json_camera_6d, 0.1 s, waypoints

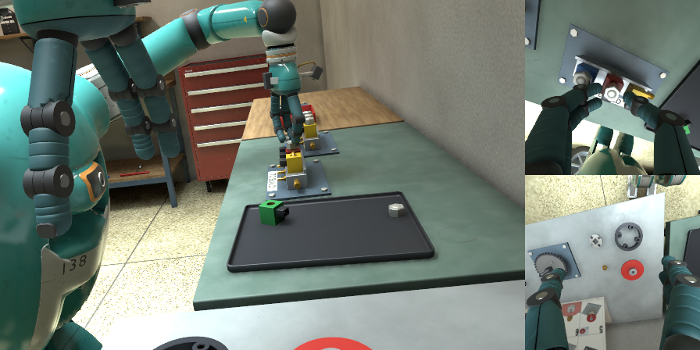R -101 -5 326, 13 95 30, 17 -32 93, 126, tips 0 -75 146, 12 74 147, -12 74 147. L 58 -80 965, 13 94 30, 33 25 -91, 28, tips 0 23 146, 12 -22 147, -12 -22 147. Base. Camera 317, -13 -95 -30
{"right": {"position": [-0.101, -0.005, 0.326], "rotation": [-0.976, 0.067, 0.205, 0.174, -0.317, 0.932], "gripper": 0.126, "thumb": [0.000, -0.075, 0.146], "index": [0.012, 0.074, 0.147], "middle": [-0.012, 0.074, 0.147]}, "left": {"position": [0.058, -0.080, 0.965], "rotation": [0.935, -0.217, 0.280, 0.330, 0.246, -0.911], "gripper": 0.028, "thumb": [0.000, 0.023, 0.146], "index": [0.012, -0.022, 0.147], "middle": [-0.012, -0.022, 0.147]}, "base": [0.000, 0.000, 0.000]}

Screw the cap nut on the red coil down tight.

{"right": {"position": [-0.101, -0.005, 0.326], "rotation": [-0.976, 0.067, 0.205, 0.174, -0.317, 0.932], "gripper": 0.126, "thumb": [0.000, -0.075, 0.146], "index": [0.012, 0.074, 0.147], "middle": [-0.012, 0.074, 0.147]}, "left": {"position": [0.058, -0.081, 0.967], "rotation": [0.271, -0.324, 0.907, 0.954, -0.033, -0.297], "gripper": 0.027, "thumb": [0.000, 0.022, 0.146], "index": [0.012, -0.022, 0.147], "middle": [-0.012, -0.022, 0.147]}, "base": [0.000, 0.000, 0.000]}
